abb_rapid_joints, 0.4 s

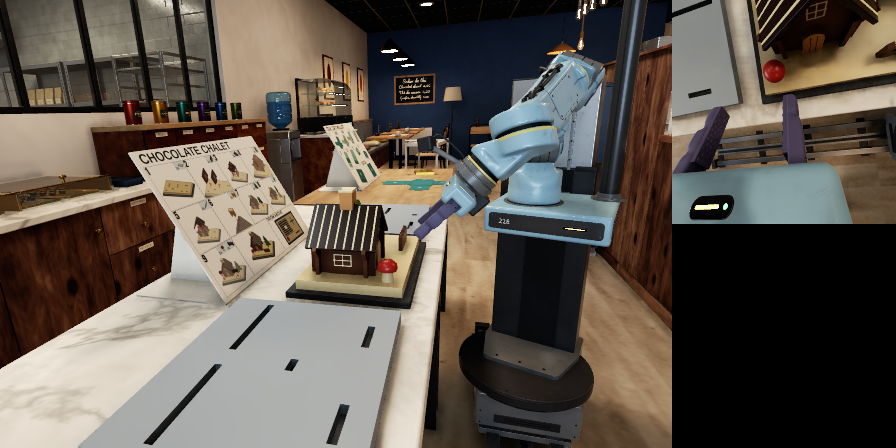R joints -21 63 -31 53 -39 68 -111, 785 -18 955, 26 -66 -70, -94 -35 -1, 60. Torso joints 505. Base. Camera 1379 256 1132, -76 -59 -27, -60 80 -5
MoveAbsJ [-21.1,63.2,-30.8,53.2,-38.7,67.8,-110.9], vmax, fine, tool0;
g_MoveTo 59.9;
Set_torso [505.5];
Set_base [0.0,0.0,0.0];

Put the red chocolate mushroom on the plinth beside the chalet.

MoveAbsJ [-23.6,59.6,-31.4,51.9,-40.5,74.5,-114.9], vmax, fine, tool0;
Set_base [0.2,0.0,0.0];
